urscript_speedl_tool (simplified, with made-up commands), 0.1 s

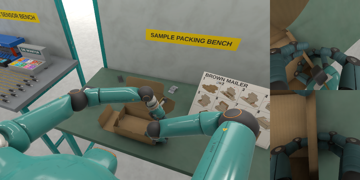R 111 745 451, 14 91 39, 94 0 -34, 11, tips 0 -15 129, 12 14 130, -12 12 130. L 151 651 479, 47 88 -4, 54 -32 -78, 31, tips 0 20 130, 12 -21 131, -12 -35 137. Base. Camera 752, -1 65 76, 100 1 0

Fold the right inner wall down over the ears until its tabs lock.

right: speedl(in_tool([0.004, -0.001, -0.006, 0.00, 0.00, 0.00]), a=5)
right: rq_move(216)
right: set_thumb([0.000, -0.011, 0.001])
right: set_index([0.000, 0.000, 0.000])
right: set_middle([0.000, 0.013, -0.001])
left: speedl(in_tool([0.040, 0.006, -0.150, 0.00, 0.00, 0.00]), a=5)
left: rq_move(138)
left: set_thumb([0.000, 0.021, 0.000])
left: set_index([0.000, -0.020, 0.000])
left: set_middle([0.000, 0.051, -0.012])
set_base([0.000, 0.000, 0.00])
